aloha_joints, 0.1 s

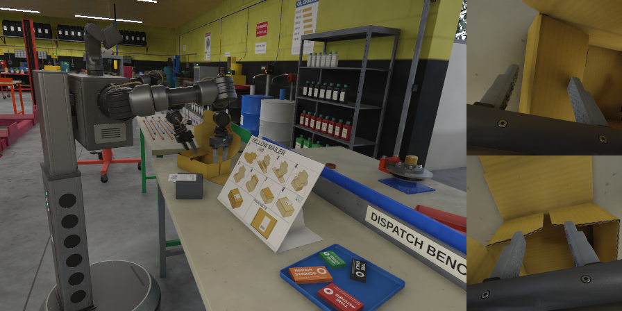R joints 100 20 -113 90 -70 9 60, 561 -179 886, 1 0 -100, -99 -16 -1, 51. L joints 100 8 -113 111 -64 -26 18, 525 42 884, 44 -13 -89, 8 -98 18, 64. Torso joints 703. Base. Camera -288 -1354 1327, 60 75 -28, 79 -61 5
[1.738, 0.138, -1.976, 1.939, -1.118, -0.446, 0.316, 0.58, 1.748, 0.356, -1.974, 1.569, -1.226, 0.161, 1.045, 0.46, 0.703, 0.000, 0.000, 0.000]

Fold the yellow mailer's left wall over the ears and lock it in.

[1.718, 0.004, -2.025, 1.795, -1.211, -0.357, 0.370, 0.58, 1.722, 0.353, -1.986, 1.548, -1.208, 0.154, 1.030, 0.47, 0.702, 0.000, 0.000, 0.000]
